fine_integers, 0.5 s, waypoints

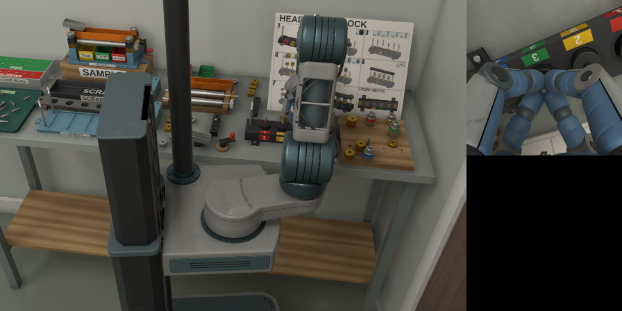R 279 351 66, 1 0 -100, -21 98 0, 5, tips 0 -12 157, 12 0 158, 0 12 158, -12 0 158. Base. Camera -25 -837 963, 7 75 -65, 100 -7 3
27945,35124,6636,-3237,31174,26,523,0,-1239,15706,1182,0,15794,0,1184,15753,-1238,0,15772,0,0,0

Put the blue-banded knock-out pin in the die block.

27925,35126,6670,-3246,31174,27,1634,0,-1729,15724,1747,0,15771,0,1716,15726,-1893,0,15681,11,1,-3
